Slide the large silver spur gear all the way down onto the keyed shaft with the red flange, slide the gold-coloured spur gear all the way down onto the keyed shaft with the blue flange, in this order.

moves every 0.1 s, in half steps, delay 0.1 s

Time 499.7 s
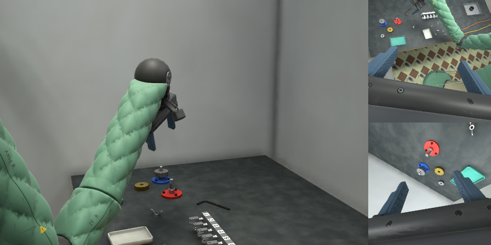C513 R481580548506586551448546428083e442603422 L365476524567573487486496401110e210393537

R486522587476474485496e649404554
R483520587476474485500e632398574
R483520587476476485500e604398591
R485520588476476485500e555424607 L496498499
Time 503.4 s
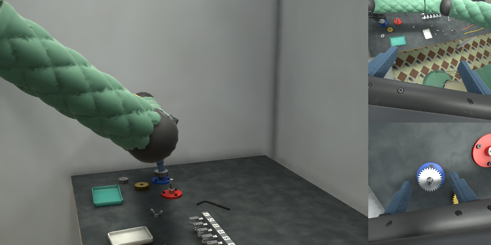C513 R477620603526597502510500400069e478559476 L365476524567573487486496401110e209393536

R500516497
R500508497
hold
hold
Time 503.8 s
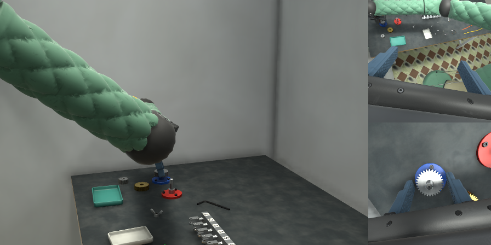C513 R477626603526597502509500400058e477560476 L365476524567573487485496401110e209393536

R500496497501500498475
hold
hold
hold
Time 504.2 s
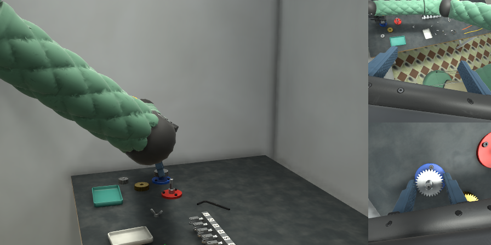C513 R477626603526596502509500400047e477560476 L365476524567573487486496401110e209393536

hold
hold
R500484497
R500472497
R500464497
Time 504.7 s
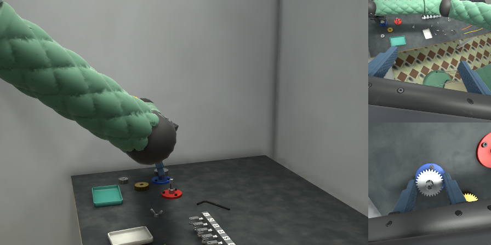C513 R477624603526596502509500400047e478560476 L365476524567573487485496401110e209393536

R500462497500498500500
R500462497500496500500e498494513
R500462497500490500500
R502462494500480500500
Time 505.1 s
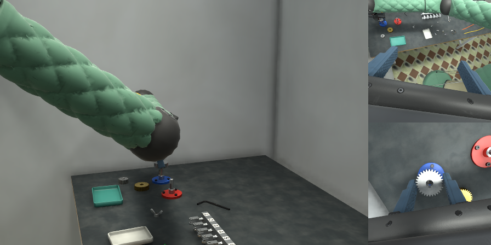C513 R477618603526596503511500401047e480558476 L365476523567573487485496401110e209393536

R504460488500468500500
R509468477499464502500
R510478470500464503500
R510488465502462501500
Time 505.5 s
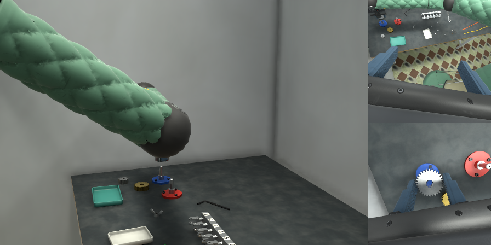C513 R478612601525597507530500405047e486555471 L365476524567573487485496401110e209393536

R509494464500462500500e522494467
R510496463500462500500
R510498463500462500500
R512496464500464500500
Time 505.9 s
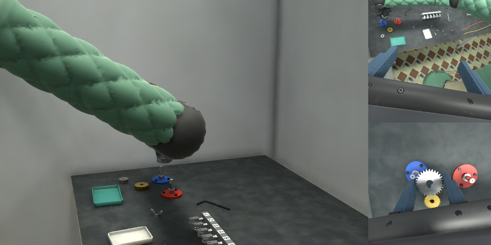C513 R481611593521597515558500418047e493552461 L365476523567573487485496401110e209393536

R510494463500462500500
R510496463500464500500
R510496463500462500500
R509496464500464500500
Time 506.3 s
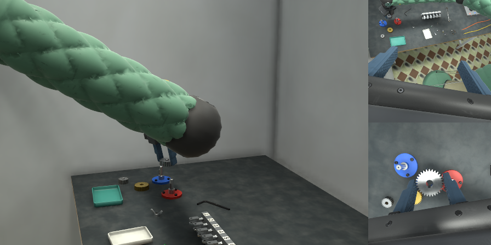C513 R483610586517597520576500435047e499548451 L365476523567573487485496401110e209393536

R508496461500464500500
R508498461500462500500e515490469
R510498463500462500500
R508506466500462500500
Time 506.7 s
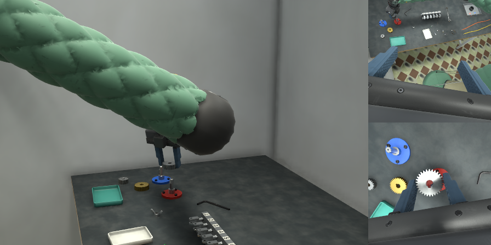C513 R486611578510597524592500461047e505544442 L366476523567573487485496401110e210393536

R504514471500466500500
R503522480500474500500
R500520490500486500500
R498510496
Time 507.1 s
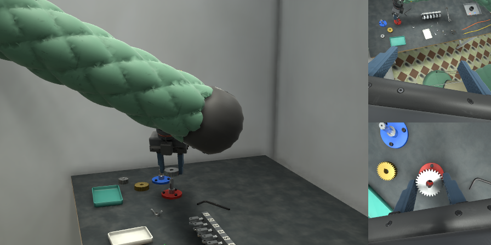C513 R487614573505597526598500481047e507542436 L366476523567573487486496401110e209393536

hold
R497494500500500500500
hold
hold
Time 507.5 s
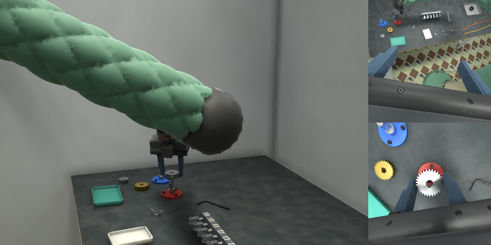C513 R487616573504597525599500483047e507542436 L366476523567573487485496401110e209393536

hold
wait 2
R494494501
hold
hold
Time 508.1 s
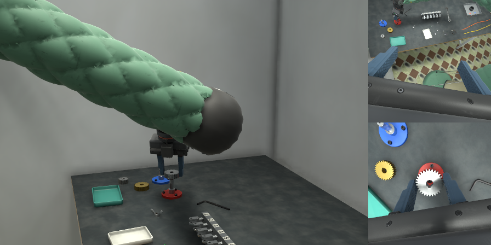C513 R487616573504597525599500483047e507542436 L366476523567573487486496401110e209393536

hold
R497498498
R495502496
R495504496
R497506498
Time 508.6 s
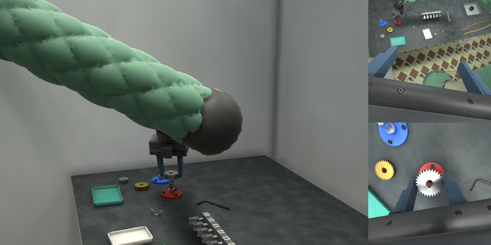C513 R486617573504597525599500483047e507542436 L366476523567573487486496401110e209393536

R498506499
R498508499
R497508498
R496508499
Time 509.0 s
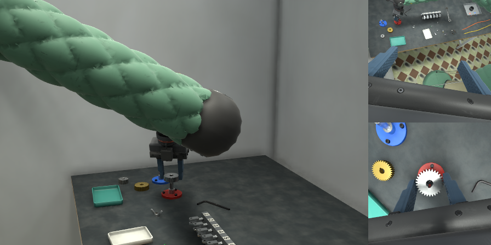C513 R487619573504597525599500483047e507543436 L366476523567573487485496401110e209393536

R496506499
R497506498
R497508498
R497508498
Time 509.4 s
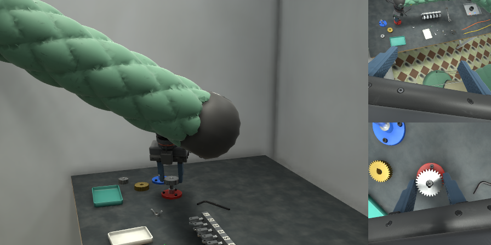C513 R487621573504597525599500483047e506544436 L366476523567573487485496401110e209393536

R496506499
R496506499
R496506499
R497506498
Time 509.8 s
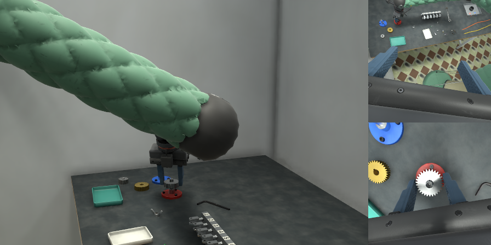C513 R487624573505597525598500483047e506545436 L366476523567573487485496401110e209393536

R497506498
R497508498
R496504499
hold
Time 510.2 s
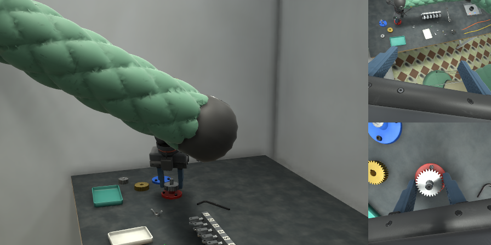C513 R487626573505597525599500483047e505546437 L366476523567573487486496401110e209393536

hold
hold
R498496499
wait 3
R497494498
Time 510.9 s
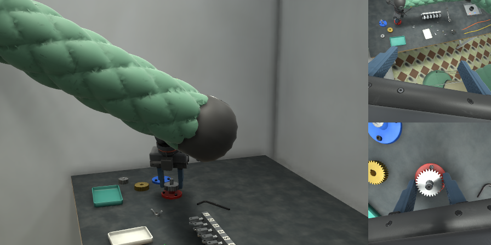C513 R487626573504597525599500483047e505546437 L366476523567573487486496401110e209393536

hold
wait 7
R497496498500500500512
hold
hold
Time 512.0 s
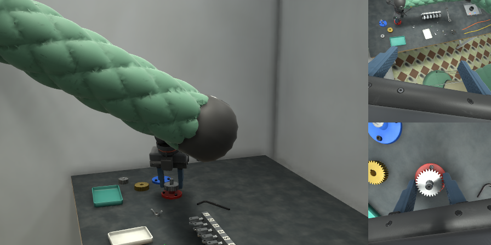C513 R487626573505597526599500483047e505546436 L366476523567573487486496401110e209393536

hold
hold
hold
R498490499500500500510
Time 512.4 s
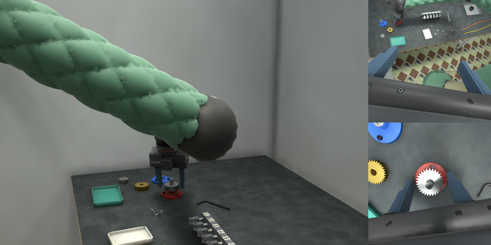C513 R486626573504597525599500483059e505546436 L365476523567573487486496401110e209393536

R497478500
R497464500501502498500
R496454499501506498500
R493454500500514500500
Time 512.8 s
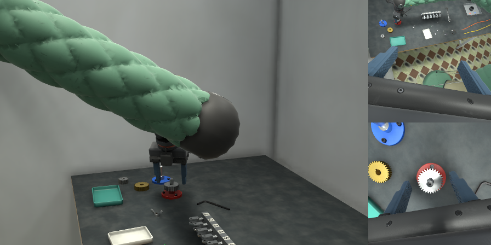C513 R486621573505596526598500482069e506544436 L366476523567573487485496401110e209393536

R490458503500524500500
R484468508500532500500
R477478511500536500500
R472486514500538500500
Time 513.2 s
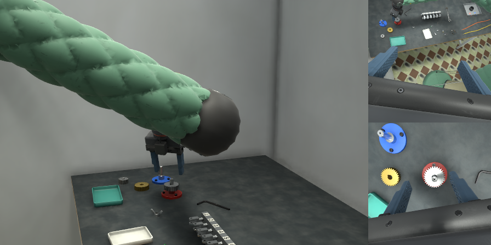C513 R484614574510597524593500463069e506543437 L366476523567573487486496401110e209393536

R469492515500538500500
R467494515500536500500
R471496513500536500500
R468496514500536500500
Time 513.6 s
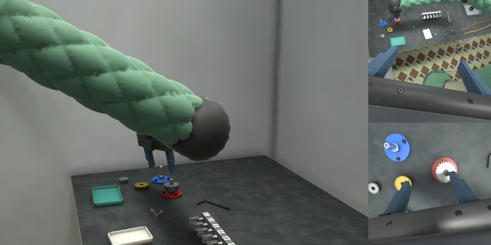C513 R479613577515597521580500440069e503547443 L366476524567573487485496401110e210393536

R468496514500538497500e465534541
R468496514498538499500
R468498514500536500500
R469496515501536498500
